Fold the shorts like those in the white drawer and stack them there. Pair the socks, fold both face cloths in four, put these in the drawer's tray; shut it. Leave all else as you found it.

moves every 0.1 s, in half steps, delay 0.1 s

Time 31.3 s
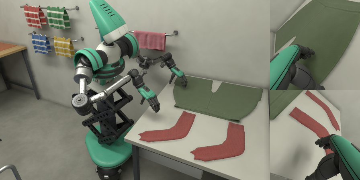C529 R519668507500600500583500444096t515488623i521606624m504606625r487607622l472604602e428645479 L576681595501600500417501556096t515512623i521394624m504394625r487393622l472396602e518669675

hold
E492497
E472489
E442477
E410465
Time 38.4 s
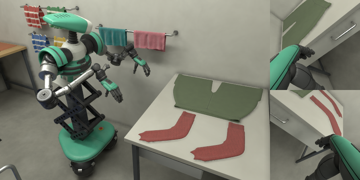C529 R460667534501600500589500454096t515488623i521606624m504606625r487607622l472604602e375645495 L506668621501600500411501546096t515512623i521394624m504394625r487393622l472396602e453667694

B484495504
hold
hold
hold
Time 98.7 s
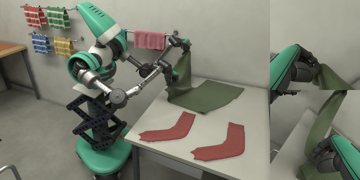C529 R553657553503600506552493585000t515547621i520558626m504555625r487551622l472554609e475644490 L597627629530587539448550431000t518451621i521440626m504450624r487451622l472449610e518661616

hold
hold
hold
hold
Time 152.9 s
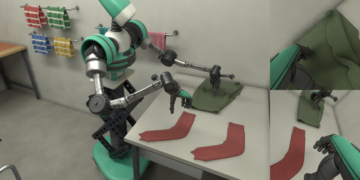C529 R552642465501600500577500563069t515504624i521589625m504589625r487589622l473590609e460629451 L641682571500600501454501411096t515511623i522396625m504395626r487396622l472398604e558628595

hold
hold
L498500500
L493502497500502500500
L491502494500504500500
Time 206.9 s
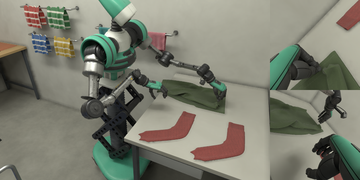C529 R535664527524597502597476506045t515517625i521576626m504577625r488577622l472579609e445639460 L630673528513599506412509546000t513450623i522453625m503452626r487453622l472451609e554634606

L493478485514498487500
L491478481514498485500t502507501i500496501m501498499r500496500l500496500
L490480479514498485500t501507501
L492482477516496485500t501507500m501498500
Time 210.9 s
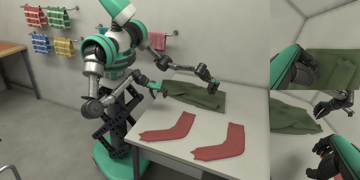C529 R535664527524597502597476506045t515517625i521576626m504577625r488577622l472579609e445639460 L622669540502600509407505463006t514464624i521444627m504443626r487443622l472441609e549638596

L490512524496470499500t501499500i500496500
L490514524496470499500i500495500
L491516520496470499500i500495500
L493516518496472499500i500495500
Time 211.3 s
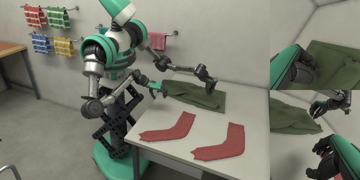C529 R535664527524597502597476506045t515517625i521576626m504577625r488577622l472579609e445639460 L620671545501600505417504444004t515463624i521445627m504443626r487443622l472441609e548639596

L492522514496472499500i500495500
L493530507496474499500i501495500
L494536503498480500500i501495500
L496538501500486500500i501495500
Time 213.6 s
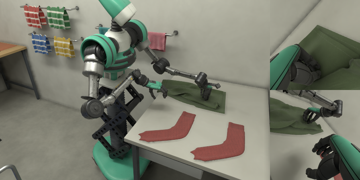C529 R535664527524597502597476506045t515517625i521576626m504577625r488577622l472579609e445639460 L618684548501600502436502423004t515463624i521444627m504443626r487443622l472441609e544641591

Li501493498
Lm501500500
Li500497497
Lt500498500i500498499r500502500l500501500
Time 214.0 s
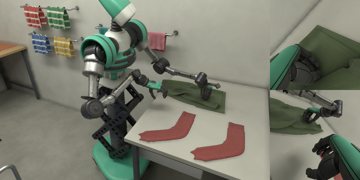C529 R535664527524597502597476506045t515517625i521576626m504577625r488577622l472579609e445639460 L618685548501600502436502423007t515463624i522439625m504443625r487443622l472441609e544641591

Lt501492497i499504499m500502499r500503500l500503500
L500502500t502483494i499509499m500504498
Lt503475488i499514496m500506496
L500502500t502480490i500511496m500505497
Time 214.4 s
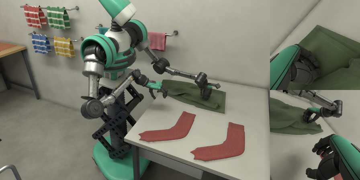C529 R535664527524597502597476506045t515517625i521576626m504577625r488577622l472579609e445639460 L618685548501600502436502423000t516453621i521443624m504445624r487445622l473444609e544641591

L500502500t502486493i500510497m500503499
L500504500t502490495i499508497
Lt499513504i499500501m500497502r500497500l500497500
Li500500501m500496502
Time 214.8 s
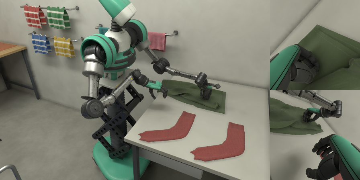C529 R535664527524597502597476506045t515517625i521576626m504577625r488577622l472579609e445639460 L618685548501600502436502423000t515451620i521443624m504447623r487445622l473444609e544641591

R500500500
Lt500506502i500500501m500496502
L498504500t500508502i500497502m499494502r500497500l500497500
L498504498t500509502i500496502m499494502
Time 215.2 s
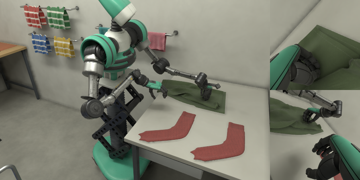C529 R535664527524597502597476506045t515517625i521576626m504577625r488577622l472579609e445639460 L618685548501600502436502423001t515460623i521444625m504444625r487443622l473441609e544641591

L495504497t500509501i500495501m499494501
L495504497t500510501i500493500m500493501r500497500l500497500
L495504497t500508501i500494500m500495501r500499500l500499500
L495504495t501512501i500491500m500492500r500496500l500496500
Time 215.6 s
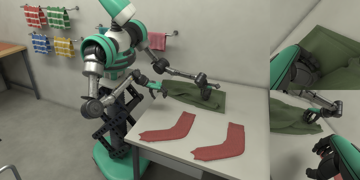C529 R535664527524597502597476506045t515517625i521576626m504577625r488577622l472579609e445639460 L617685547501600502436502423010t515465624i521441626m504439626r487440622l473438609e544641591

L495504495i500492500m500493500
L495504495t500513500i500490500m501491500r500495500l500495500
L495504495t500512500i500492500m501493500r500496500l500496500
L495504495t500513500i500492500m500492500r500495500l500495500
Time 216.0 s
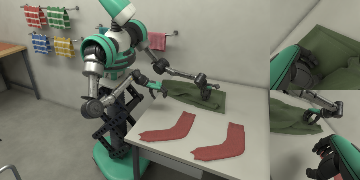C529 R535664527524597502597476506045t515517625i521576626m504577625r488577622l472579609e445639460 L616685546501600502436502423028t515474624i521431625m504431625r487434622l473432609e544641590

L495504495t500513500i501492500m500492500r500494500l500494500
L495504495
L495504495t500506501i500495500m500495500r500499500l500499500
L495504497t500496500i500501500m500500501r500499500l500499500
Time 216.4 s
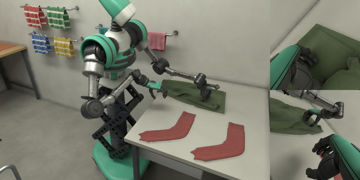C529 R535664527524597502597476506045t515517625i521576626m504577625r488577622l472579609e445639460 L616685545501600502436502423044t515483623i521424625m504424625r487429622l473427609e544641590

L495504497t501490500i500505500m500502500r500501500l499500500
L495504495t500493500i500504500r500499500l500499500
L495504495t500501500i500499500m499500500r500495500l500495500
L495504497t500508500i500496500m500498500r500492500l500493500
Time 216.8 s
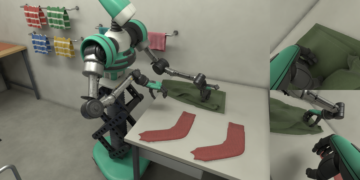C529 R535664527524597502597476506045t515517625i521576626m504577625r488577622l472579609e445639460 L615685544501600502436502423038t515477624i521426625m504423625r487429622l472426609e543641589

L495504497t500508501i500497500m500499500r500495500l500495500
L495504495t500512501i500494500m500495500r500494500l500494500
L495504495t500509501i500496500m500497500r500498500l500498500
L495504495t501515500i500491500m500493500r500494500l500495500
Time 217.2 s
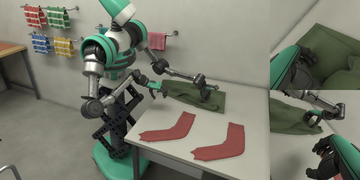C529 R535664527524597502597476506045t515517625i521576626m504577625r488577622l472579609e445639460 L614685543501600502436502423046t514482624i521421625m504420625r487420622l473417609e543641589

L495504495t501511501i499496501m500497501r500499500l500499500
L495504495t501516500i499492501m500492501r500494500l500497500
L495504495i500496500m500495501r500498500l500498500
L493504495t502515499i500492499m500490500r500494500l500494499
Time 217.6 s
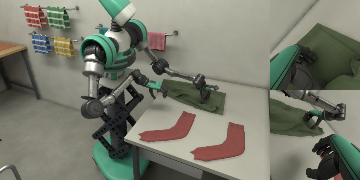C529 R535664527524597502597476506045t515517625i521576626m504577625r488577622l472579609e445639460 L613685543501600502436502423060t514490625i521414626m504416626r487417622l473415609e543641588

L495504495t502514498i500493499m500491499r500495500
L495504495t502513498i500496500m500491499r500494500l500495498
L495502495t502513498i500498500m500491499r500494500l500495498
L495502495t501509499
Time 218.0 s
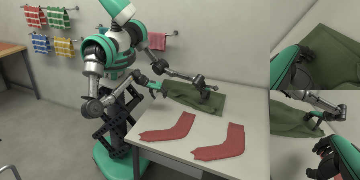C529 R535664527524597502597476506045t515517625i521576626m504577625r488577622l472579609e445639460 L612685541501600502436502423084t516505623i521406625m504405625r487409622l473408608e542641588

L495504495t501507499i500498500m500493500r500495499l500496498
L495502497t500503500m500496500l500498499
L495502497t500502500i500496500m500496500r500495500l500497499
L495502495t499501500l499497499
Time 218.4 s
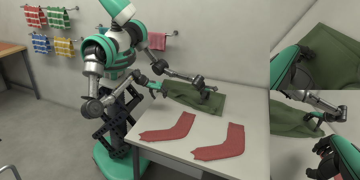C529 R535664527524597502597476506045t515517625i521576626m504577625r488577622l472579609e445639460 L612685541501600502436502423096t516512623i521404625m504398625r487404621l473404606e542641587

L495504495t499502500i501494500m500496500r500496500l500497498
L495504495m500498500l500498499
L495504495t500503499i501495499m500497500r500496500l500496498
L495504495t500504498m500497500
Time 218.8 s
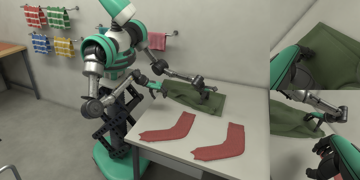C529 R535664527524597502597476506045t515517625i521576626m504577625r488577622l472579609e445639460 L611685540501600502437502423096t515511624i521397625m504395625r487399622l473402605e542641587

L495502495t500505498i500496498m500496500r500496500l499496498
L495504495t500506498m500496500r500497500
L497504494i499499499
Lt501503499
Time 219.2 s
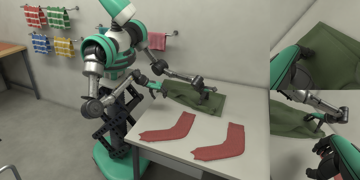C529 R535664527524597502597476506045t515517625i521576626m504577625r488577622l472579609e445639460 L610685538501600502437502423096t514514622i521395625m504391625r487394622l472396603e541641586

Lt501501499m500500501
Lt502500500m500501501
Lt502499500i500496498m500502500
Lt503498501m500503500
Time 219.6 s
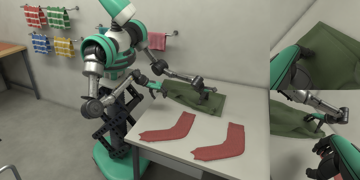C529 R535664527524597502597476506045t515517625i521576626m504577625r488577622l472579609e445639460 L610685538501600502436502423096t515514622i521397625m504391625r487393622l472396602e541641586

Lt503497501i501495498
Lt503496501m500503500
Lt502496501i501494498
Lt502496501m500503501
Lt502496500i500495498
L500504502t503497500i500501500m500503501
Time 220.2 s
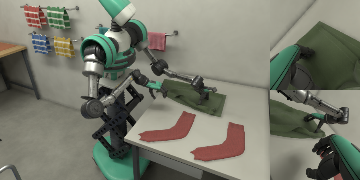C529 R535664527524597502597476506045t515517625i521576626m504577625r488577622l472579609e445639460 L610685538501600502436502423096t516511623i522392623m504393625r487393622l472396602e541641586

hold
Li500501500
hold
Li500497499
Lm499503500
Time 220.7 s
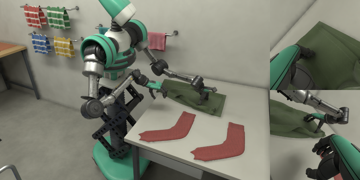C529 R535664527524597502597476506045t515517625i521576626m504577625r488577622l472579609e445639460 L610685538501600502436502423096t517509622i521397625m504393625r487393622l472396602e541641586

Lt501499500i500496498
hold
Li500496498
hold
Li500495498m500502501
Li500495498
Lt500499501i500494498
Li500495498m501503500
Lt500499500i500499499
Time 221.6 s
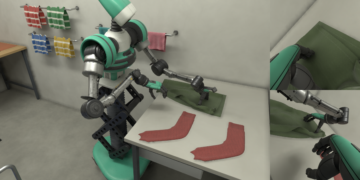C529 R535664527524597502597476506045t515517625i521576626m504577625r488577622l472579609e445639460 L610685538501600502436502423096t517510622i521394624m504394625r487393622l472396602e541641586

Li500502501
Lt500498500
Lm500501501
hold
Lm500501501
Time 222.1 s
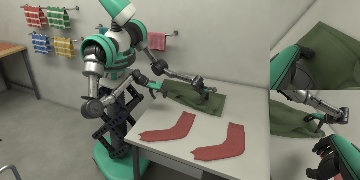C529 R535664527524597502597476506045t515517625i521576626m504577625r488577622l472579609e445639460 L610685538501600502436502423096t517509622i521394624m504394625r487393622l472396602e541641586

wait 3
Lt500499500
L500498500m500501500
L500490500t499499500
L500480502
L500468502t499501501
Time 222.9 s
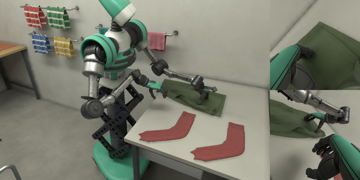C529 R535664527524597502597476506045t515517625i521576626m504577625r488577622l472579609e445639460 L609684538501600502436502423096t516508622i521394624m504395626r487393622l472396602e541641586

L500458498498500498500t499498502i500505501m500504499r501505500l500503502
L497458496497500496500t499498502m500504500
L493462493497502494500t499492501i500501500m500501500r500502500l500501501
L485466486497502492500i500503500m500505500r500504500l500504502
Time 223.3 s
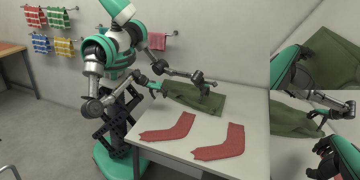C529 R535664527524597502597476506045t515517625i521576626m504577625r488577622l472579609e445639460 L609676538503600501436502423094t515507624i521399625m504398625r488398622l472399604e542641586

L480468481496502491500t500493500i500509500m500508500r500508500l501506503
L473472474494502489500t500491500i500513500m500512500r500512500l501509504
L470476469494504489500t500488500i500512500m500512500r500512500l500511503
L472480470496502491500t500488500i500512500m500512500r500512500l500511502
